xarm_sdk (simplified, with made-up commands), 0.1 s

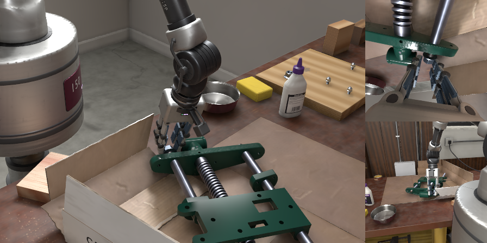R 423 -156 81, -22 27 -94, -92 -39 10, 29. Camera 490 -1063 718, -3 84 -54, 100 7 4
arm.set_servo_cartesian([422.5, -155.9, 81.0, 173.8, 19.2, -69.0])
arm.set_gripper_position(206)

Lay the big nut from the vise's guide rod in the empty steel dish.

arm.set_servo_cartesian([423.8, -156.3, 80.9, 174.0, 19.1, -68.9])
arm.set_gripper_position(114)
